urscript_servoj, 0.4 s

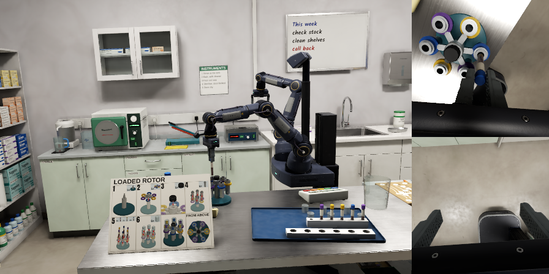R joints 43 -25 2 87 -25 92 40, 170 -494 422, 1 -28 -96, -100 -4 0, 110. L joints -5 44 -24 50 -3 85 11, 596 334 223, 0 0 -100, 40 -92 0, 15. Torso joints 589. Base. Camera 662 2105 690, -2 -98 -19, -100 3 -4
servoj([0.7511, -0.4341, 0.0434, 1.5181, -0.4402, 1.6075, 0.7068]) # right
rq_move(0) # right
servoj([-0.0850, 0.7608, -0.4265, 0.8744, -0.0545, 1.4760, 0.1954]) # left
rq_move(220) # left
set_torso([0.589])
set_base([0.000, 0.000, 0.0000])

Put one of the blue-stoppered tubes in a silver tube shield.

servoj([-0.0759, 0.7717, -0.4237, 0.9282, -0.0530, 1.4097, 0.1954]) # left
rq_move(228) # left
set_base([0.000, 0.000, -0.0003])
